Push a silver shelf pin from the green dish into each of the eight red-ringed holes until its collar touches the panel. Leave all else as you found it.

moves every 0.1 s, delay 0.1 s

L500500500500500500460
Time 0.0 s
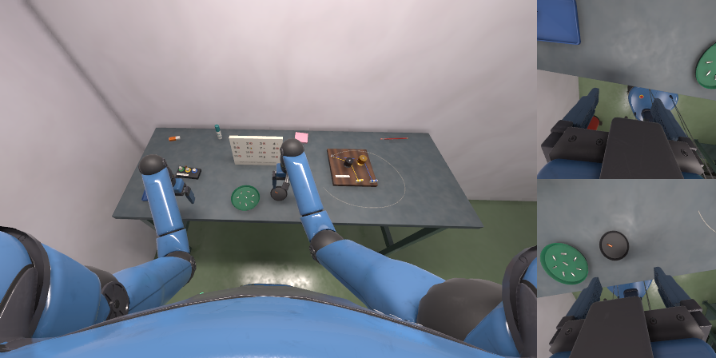C556 R521680362500600500600500498094e544640287 L411681345500600500600500498094e439647274

R500500501501500501500 L503500501500498500460
R500500502502501504500 L507500503501496501460
R500502504505503507500 L515500507502492502460
R500504507507504511500 L523501511503487502460
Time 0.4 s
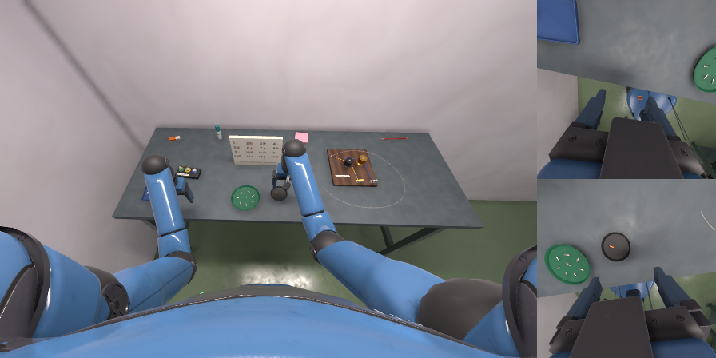C556 R521680363496600502600504496094e545640287 L414681346499600501600501502064e439647274

R499505510509505514500 L528501514504484503460
R499505511510506515500 L531501515505482503471
R499504511510506516500 L532501515505482503500
R499504510510506516500 L531501515504482503500
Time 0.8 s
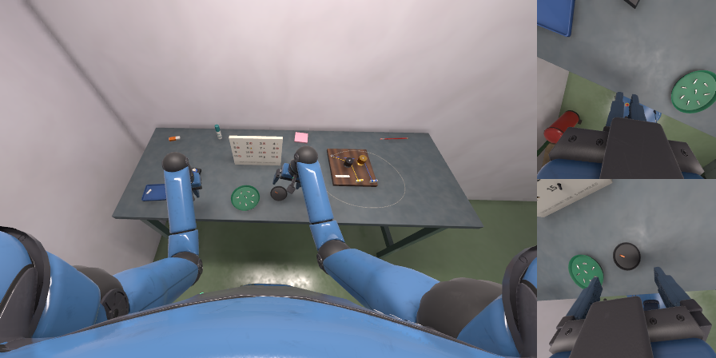C556 R521682367476596517596526490094e549643281 L426682352493600506596505528013e443647274

R498505510510506515500 L531501515504482503500
R498505511510506515500 L531502514505482503500
R499505511511506515500 L531503515505482503500
R499505511511505515500 L531503514504482503500
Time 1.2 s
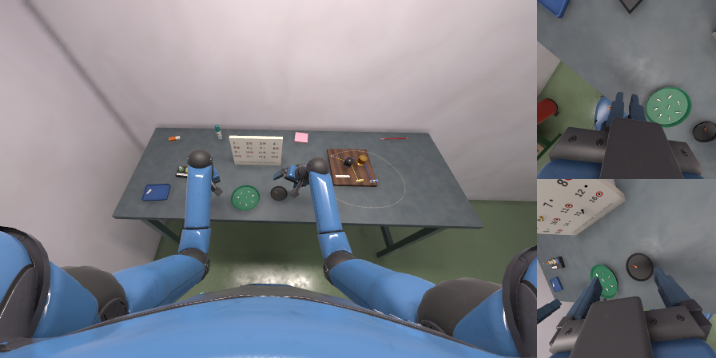C556 R520685372457584534586549488094e553647274 L440683359486598510584507554013e448647276

R499504511510505515500 L531503514505482503500
R499504511510506516500 L531504514505482503500
R498505511510506516500 L531507514504482503500
R498504511510506515500 L530509514505482503500
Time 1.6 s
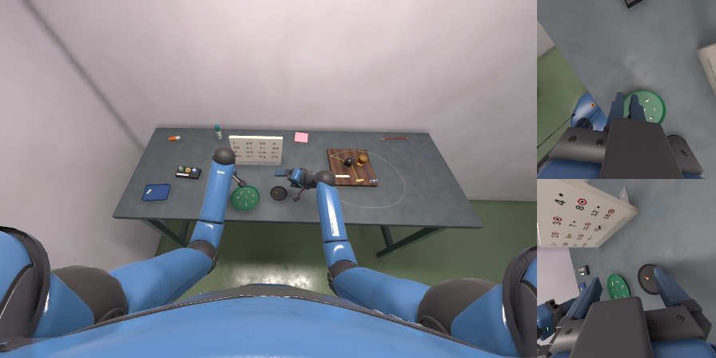C556 R519687377442565549571570490094e556648269 L454684366478597511566507575013e454645281

R498504510510505514500 L529512512505482502500
R499504509509505513500 L528516511504482502500
R499502508507504511500 L524519510504483503500
R499502506506503508500 L521520508504484503500
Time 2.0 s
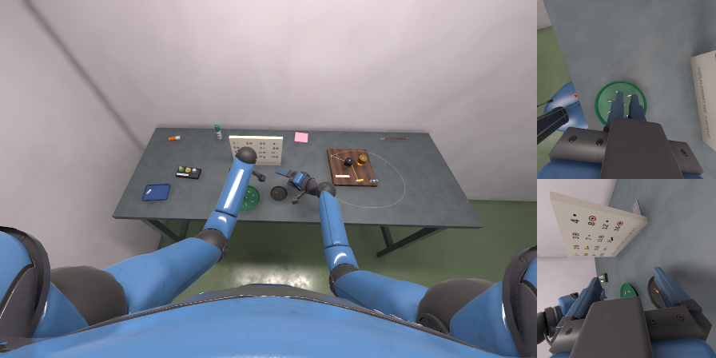C556 R518688381435544562554584496094e557649266 L467691371470595510542504591013e460641288

R500501504504502505500 L515517506504487502500
R500500501502502503500 L510513504503491501500
R500499500501501502500 L506508502502495500500
L503504501501497500500
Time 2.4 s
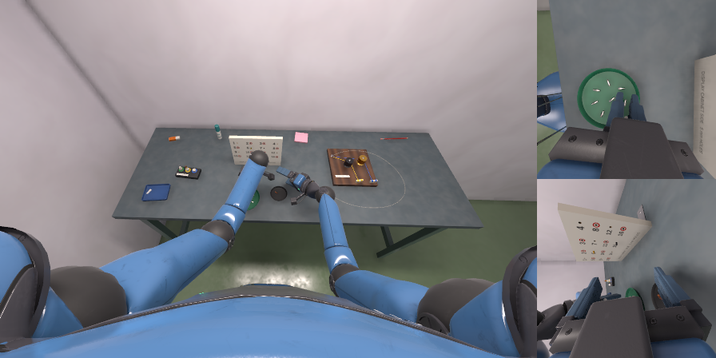C556 R518689383434536566547588499094e557649266 L473698374465593508525501597013e465637293

hold
hold
L501500500
hold
hold
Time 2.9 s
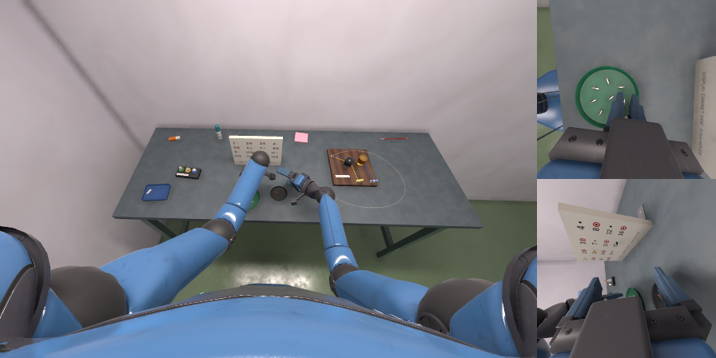C556 R518689383434536566547588499094e557649266 L473699374465593508523500597013e466636294

hold
hold
R500499500e500504500 L499499500e499504499
Re500508499 Le499508499
Re500512498 Le500512499
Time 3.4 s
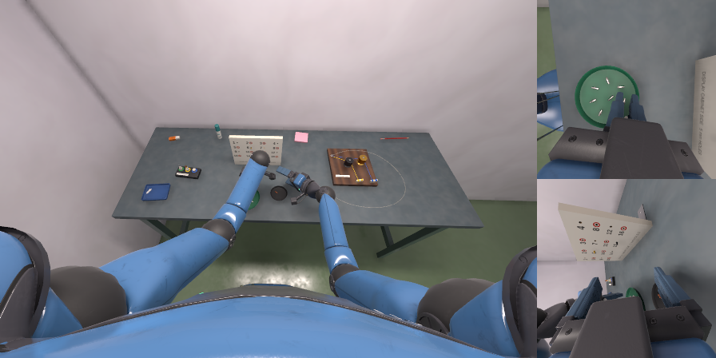C556 R518688383434536566547588499094e557648266 L473698374465593509523500597013e466636294

Re500514497 L500499499e500514499
R500499500e500517497 Le500516499
Re500518498 Le500518500
Re500520498 L500499500e500519501
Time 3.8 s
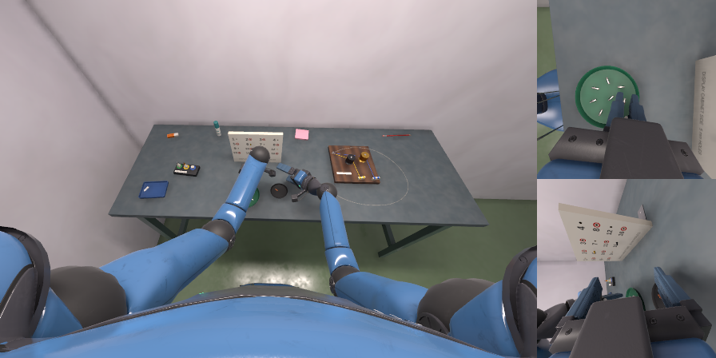C556 R519681383434536566547588499094e557648265 L473691374465593508523500597013e466636294

Re500521498 Le501519502
Re500520499 Le501519502
Re500519500 L500500500e501518502
Re500518500 Le501516502
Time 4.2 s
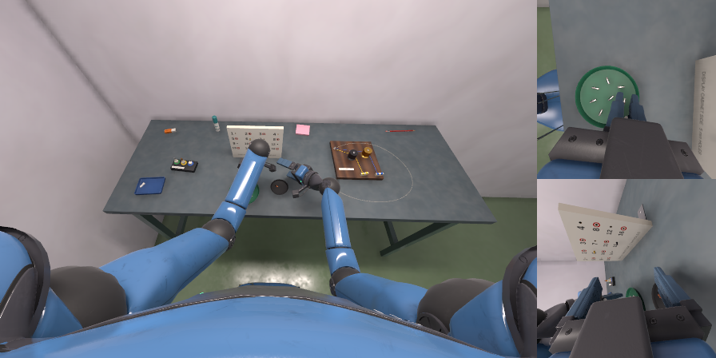C556 R519672383434536566547588499094e557648264 L473682374465593509524500597013e466636294

R499500500e500516501 Le501515503
Re500514501 Le501512503
Re500511501 L500500500e501510502
Le501507501
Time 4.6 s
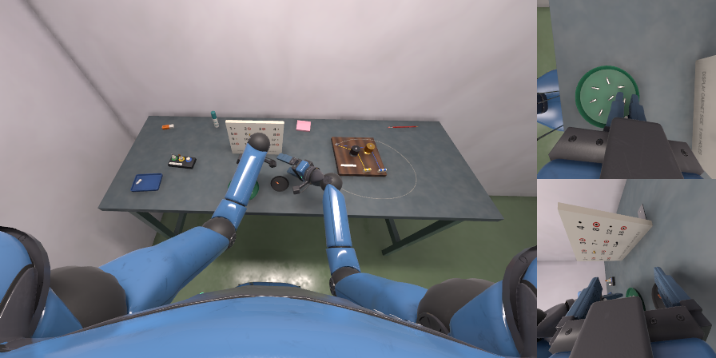C556 R518666383434536566547588499094e557649264 L473675374465593508524500597013e466635295

R500500500
hold
hold
hold
L500508500
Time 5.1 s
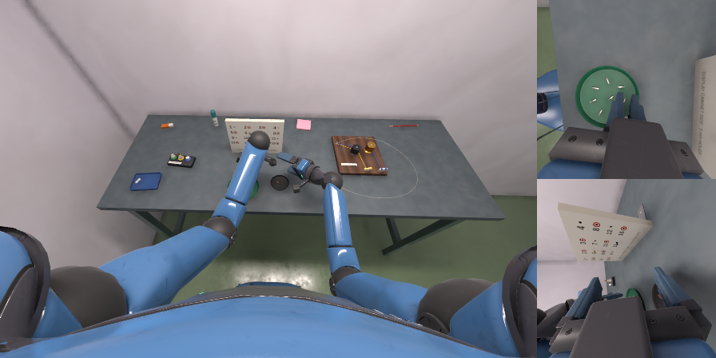C556 R518664383434536566547588499094e557649265 L473674374465593508523500597013e467636295

L499516501500501500500
L499518500500502500500
L499517500
L500513500500501500500
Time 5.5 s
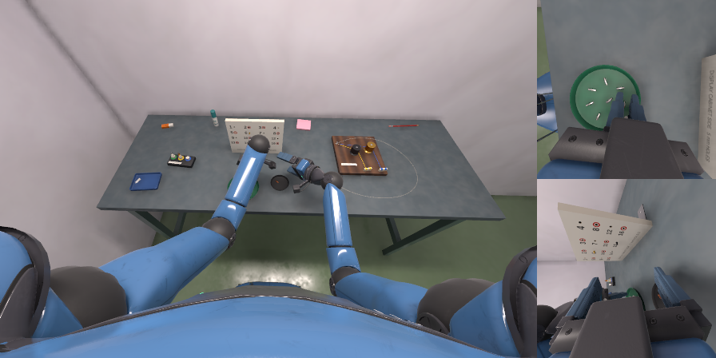C556 R518664383434536566547588499094e557649265 L473680374465593509525500597013e466636295

L500508500
hold
L500501500
hold
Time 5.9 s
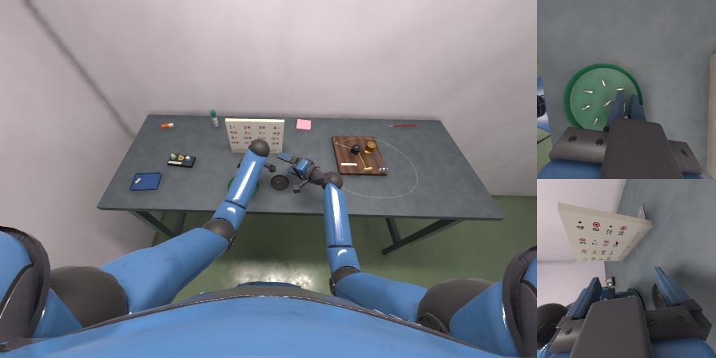C556 R518664383434536566547588499094e557649265 L473684374465593509526500597013e466637294

hold
hold
L500502500
L500504499500499500500
L500504499
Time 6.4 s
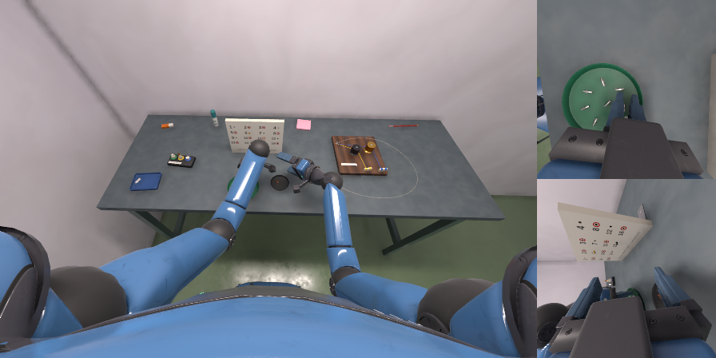C556 R518664383434536566547588499094e557649265 L473684374465593509525500597013e466637294

L500503500
hold
hold
L500500500500499500487
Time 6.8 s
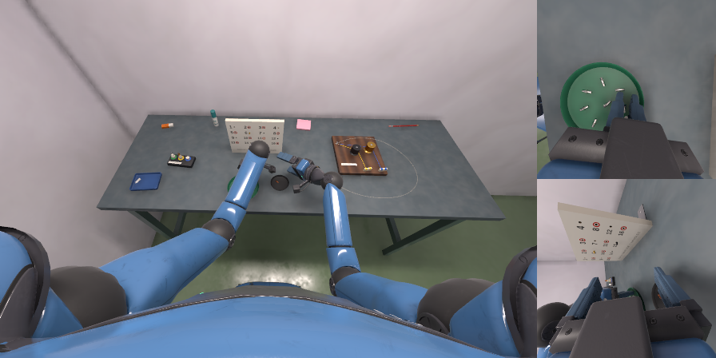C556 R518664383434536566547588499094e557649265 L473686374465593509525500597013e466637294

hold
hold
hold
hold
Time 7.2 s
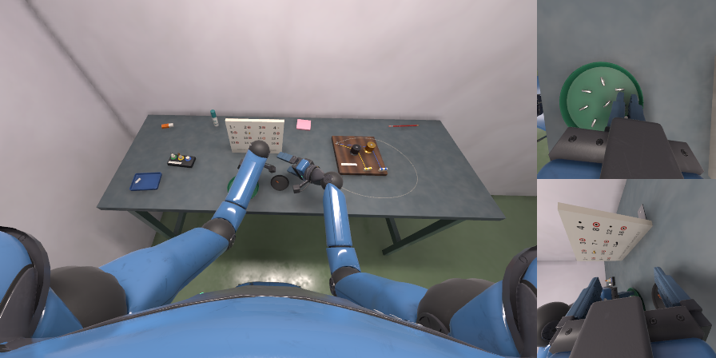C556 R518664383434536566547588499094e557649265 L473685374465593508524500597005e466636294

hold
R500500500500500500460 L500499499500501500500
R498499500500500500460 L500495500501502499500
R495499500500500500460 L500491501501504498500
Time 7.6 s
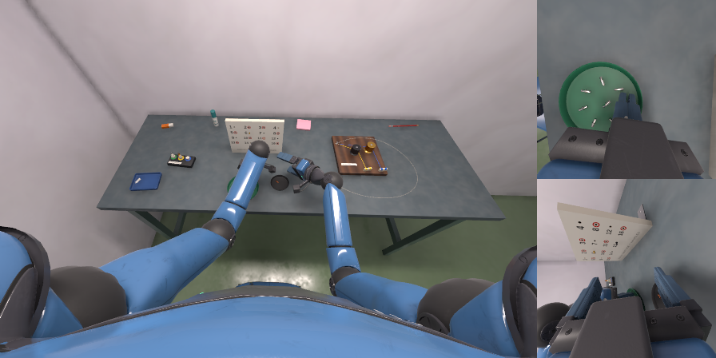C556 R518664383434536566547588499094e557649265 L473685374465593509525500597004e466637294

R494499500 L501488503502508497500
R494499501500500500460 L503487506503513496500
R494498501500500500460 L505487509503516495500
R493499501500500500461 L506488511503516494500
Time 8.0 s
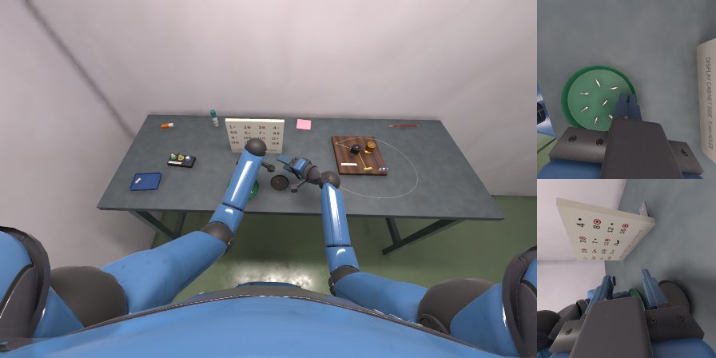C556 R516664384434536566547588499046e556649265 L474680376473595517540495592004e465638292

R490499501 L506490511503517494500
R486498502 L505492511503517494500
R484497503 L505492511503517494500
R483497503 L506492511503517494500
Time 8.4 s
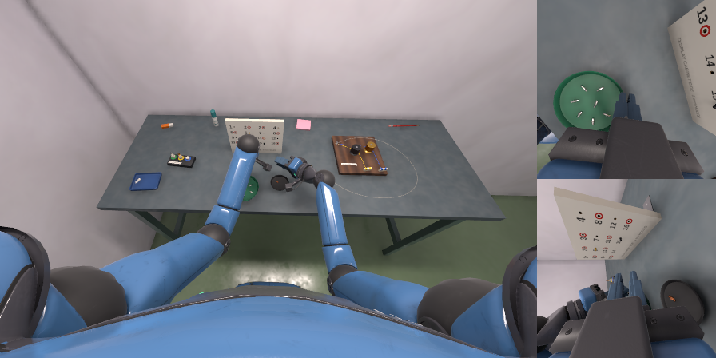C556 R510663384434536566547588499014e555649266 L476676381487595527561486578004e462639291

R483497502 L506492510504517494500
R484498502 L507492510504516494500
R485498502 L507493510503516494500
R484498502 L506493510503517494500
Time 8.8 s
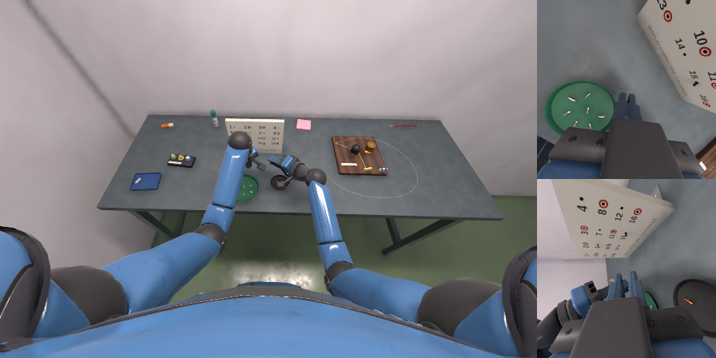C556 R503662386434536566547588499014e554649268 L479672386503594533577477559004e460639292

R484498503 L506493511504517494500
R483497502 L506493511504517494500
R484497502 L507492510503517494500
R485498502 L507492510503517494500
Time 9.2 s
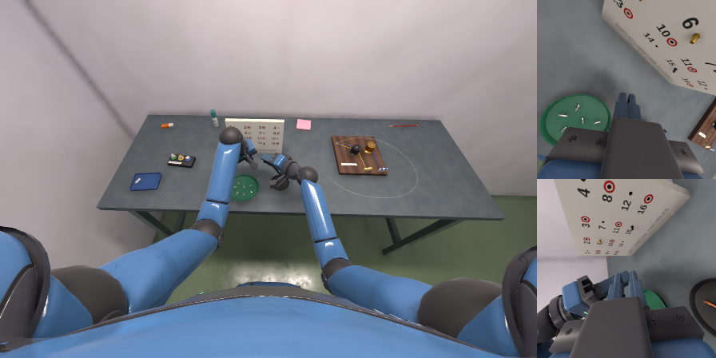C556 R496661387434536566547588499014e551648270 L482669391521591535587467535004e457638294

R489499502 L508491511503517494500
R493499501 L508491512503516494500
R495498501 L508490512503515494500
R495498500 L507491511503514495500
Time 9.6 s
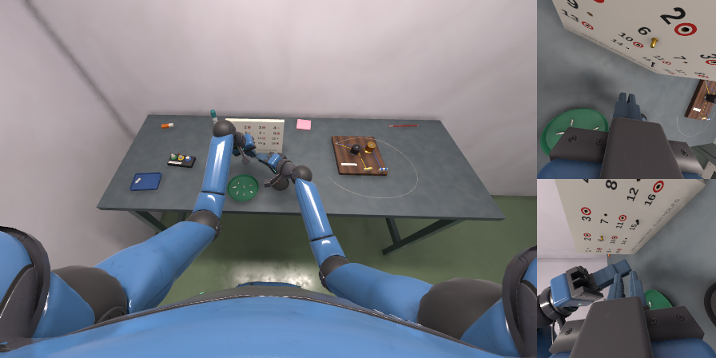C556 R491661387434536566547588499014e550647271 L486665396538587531590457511004e455635300

R495499500 L506494508502510497500
R496499500 L503496504501505498500
R497499500 L501498501
hold
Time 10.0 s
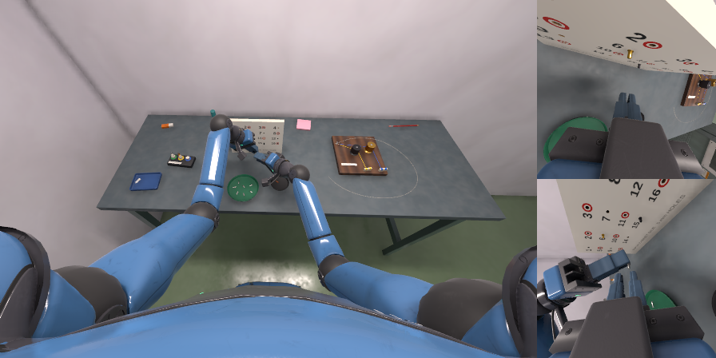C556 R489660388434536566547588499014e549647272 L488663399545585528588453498004e454631304

L500499500500500500500
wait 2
L500500500
R500501500
R498503503
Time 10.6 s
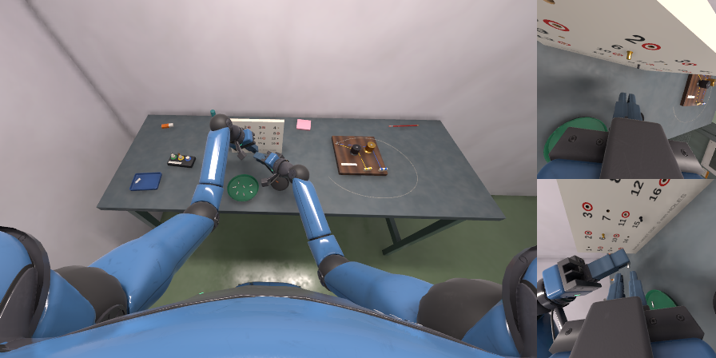C556 R489661388434536566547588499014e549647272 L488663399545584528588453498004e454631305

R495504506
R493506508500499500500
R493507509
R495505506
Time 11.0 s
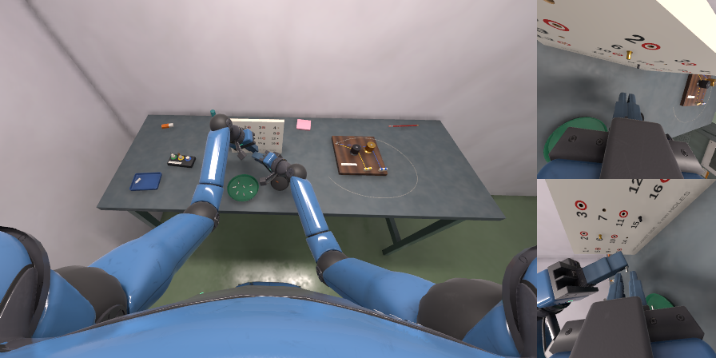C556 R487663391433536565547588499014e548646275 L488663399545584528588453498004e454631305

R498502503
hold
hold
R500500500500500500486
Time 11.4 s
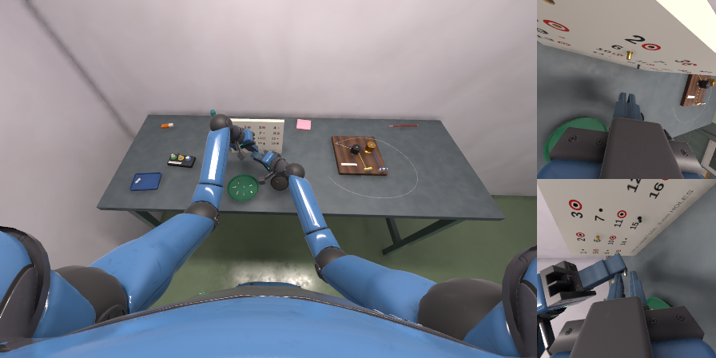C556 R486664392433536565547588499014e547645277 L488663399545584528588453498004e454631305

hold
hold
hold
hold
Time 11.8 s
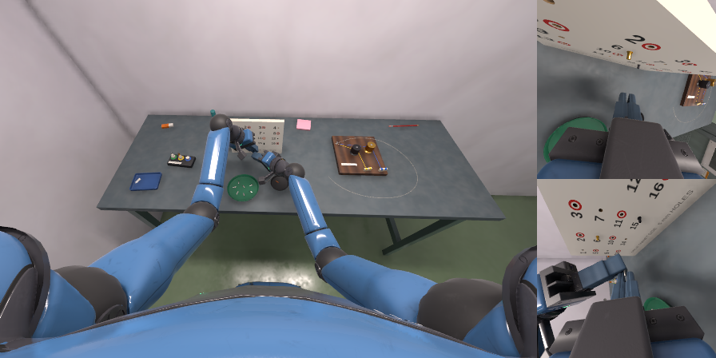C556 R486664392433536565547588499004e547645277 L488663399545584528588453498004e454631305

hold
L500500500500501500510
hold
L500500500500500500500
hold
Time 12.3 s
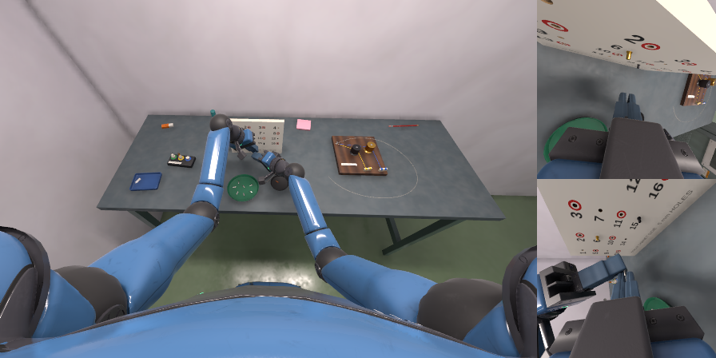C556 R486664392434536565547588499004e547645277 L488663399546584528588453498004e454631305

hold
hold
R500500497 L499497502
R499500493 L498495508
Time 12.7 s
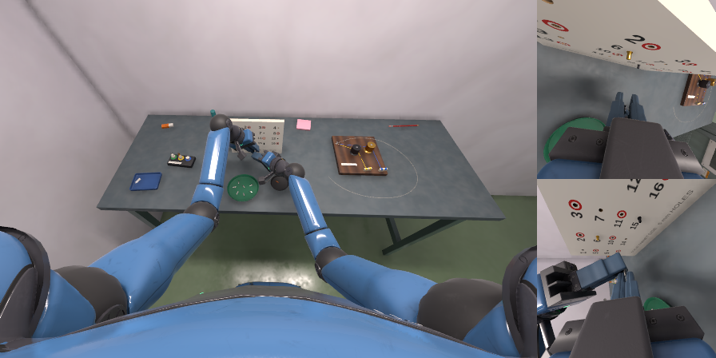C556 R486664392433536565547588499004e547645277 L488663399546584528588453498014e454631305

R499499493 L488496508501501503500
R500499496 L471500501502504508500
R499493501 L466507487503505511500
R497482508 L473515469504506512500
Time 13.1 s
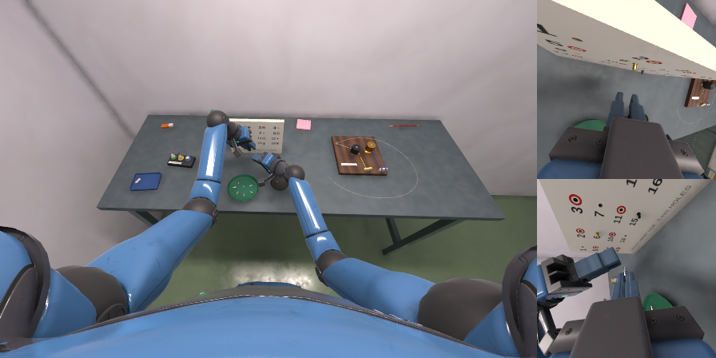C556 R486664390433536565547588499004e547646275 L481662401541587528591458495014e452629307

R492472515 L482519457504506513500
R486467520 L488520453504506513500
R484470524 L492520452504506514500
R487478526500501500500 L493521452503506514500
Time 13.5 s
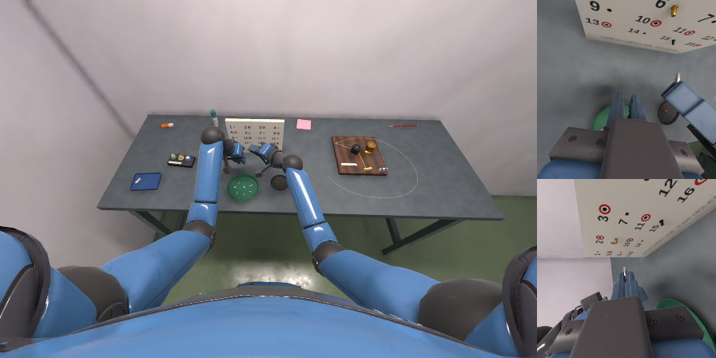C556 R482653396433536565547588499004e545643282 L472669385527591531596477484014e452640291

R493487524 L495519456503506512500
R497494519 L496516463503505510500
R500498513 L497511474502504507500
R501499507 L498506485501502504500
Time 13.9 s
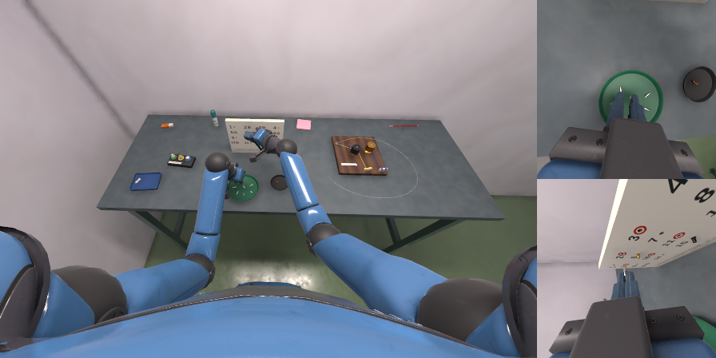C556 R478647406434536566547588499004e541637292 L470678366513593534597496475014e452648271

R501499503 L500503493500501502500
L500502497
hold
R500500500
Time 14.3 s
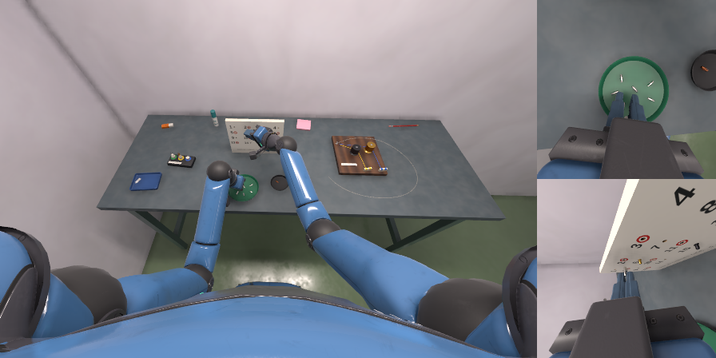C556 R478647408434536566547588499004e541636294 L469680362510593535596500473014e452650266

hold
hold
R500500502 L500503499500499500500
R500500504 L499507498
R500500505 L499508498500499500500
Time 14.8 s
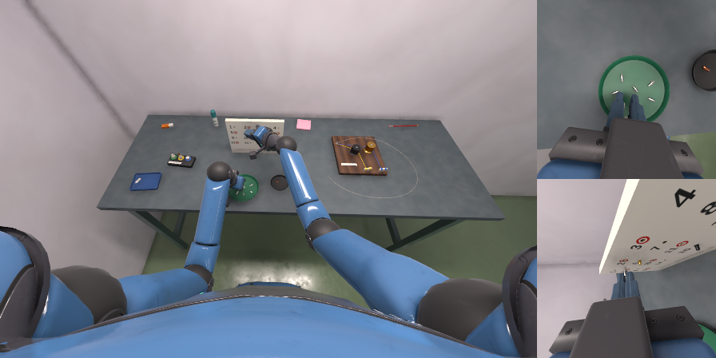C556 R478647409434536566547588499004e541635294 L469681361509593535596500474014e452650266

R500499505 L500508499500499500500
R501499505 L500506500500499500500
R501499505
R500500505 L500500499
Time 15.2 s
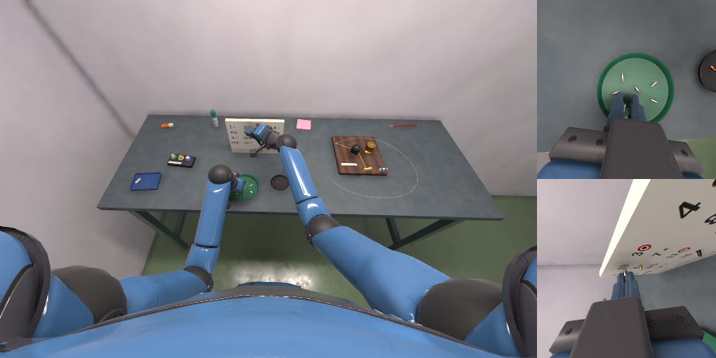C556 R478647411434536566547588499004e541634296 L469684361509593535597500475014e452650265

R500500505 L500500499
R500500505
R500500506
R500500505
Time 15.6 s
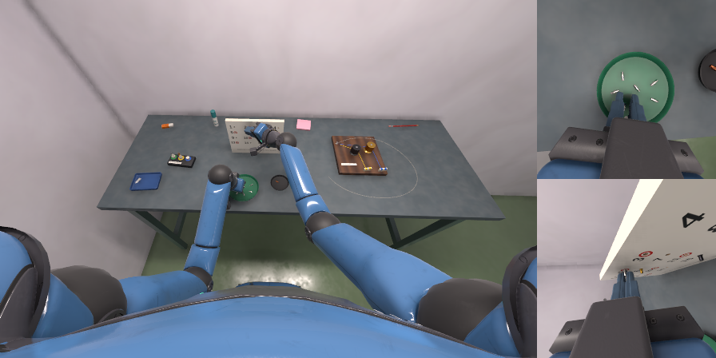C556 R478647413434536566547588499004e540632298 L469684361509593535597500475014e452650265

hold
hold
R500500502500500500510 L500503501
R500500501 L500506501
L500505501
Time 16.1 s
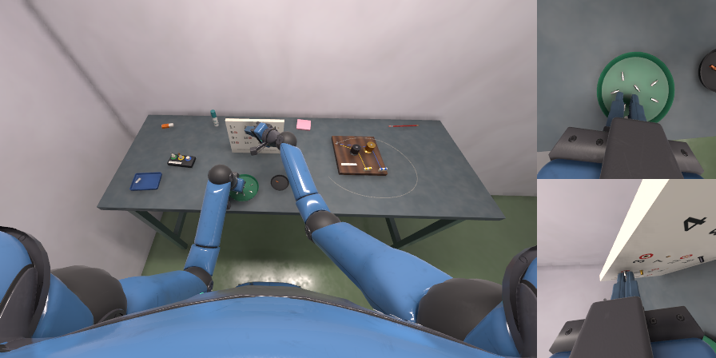C556 R478647414434536565547588499004e540632299 L469684361509593535597500475014e452650265

hold
L500501500
hold
hold
